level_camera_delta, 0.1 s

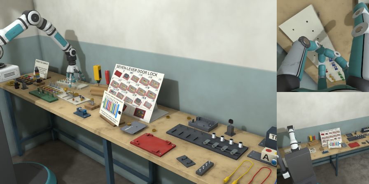R -553 707 2189, 0 100 0, -89 0 46, 0, tips 0 -5 132, 93 -30 144, 6 6 132, -7 5 132, -90 -29 145. Base. Camera 750, -2 35 94, 100 5 0

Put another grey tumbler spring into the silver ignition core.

R504469468501506500500t500512490i500500500m491490490r510491488l500500500
